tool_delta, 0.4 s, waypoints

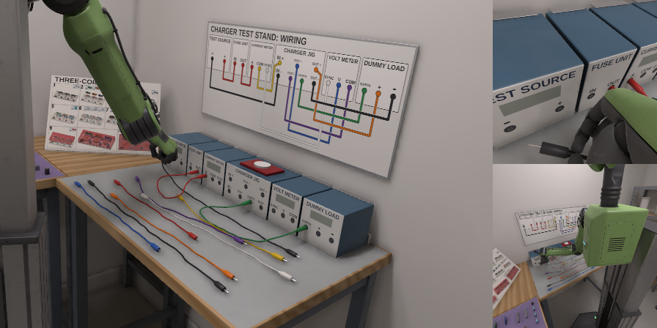R -243 483 1425, -21 90 38, 96 25 -8, 0, tips 17 38 106, 20 54 108, 6 45 65, -10 41 58. Base. Camera 536, 3 31 95, 99 -11 0

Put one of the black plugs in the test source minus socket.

R514479511494512553500t500503498i499498498m500500500r500500500 B500500500
